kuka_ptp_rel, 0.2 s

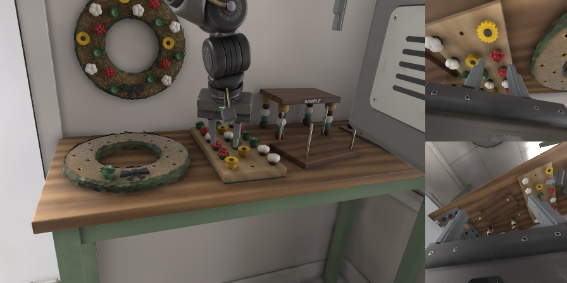R joints 144 -5 -131 104 -32 43 -159, 457 -14 334, 0 0 -100, 0 100 0, 110. L joints 93 37 -113 114 -59 -24 147, 530 229 73, 33 -9 -94, 26 96 0, 40. Torso joints 742. Camera -120 323 328, 92 -10 -37, -8 -100 5

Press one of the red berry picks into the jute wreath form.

R: PTP_REL {A1 -0.27, A2 -0.12, A3 -0.05, A4 0.07, A5 0.04, A6 -0.35, A7 0.08}
L: PTP_REL {A1 -1.58, A2 -0.37, A3 -1.33, A4 -1.48, A5 2.28, A6 -1.26, A7 -1.09}
SET_torso({t1 2.6})
